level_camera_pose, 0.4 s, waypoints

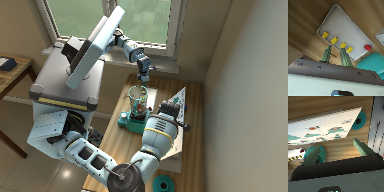R 110 754 426, 1 100 1, -15 1 -99, 108. L 9 905 934, 1 100 0, 26 0 -96, 30. Base. Camera 1005, 1 74 68, 100 -1 0
R527689356501600501485501401108 L502726484501600500526500404030 B500500500

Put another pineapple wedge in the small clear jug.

R528689356 L502734485501600500483500401030
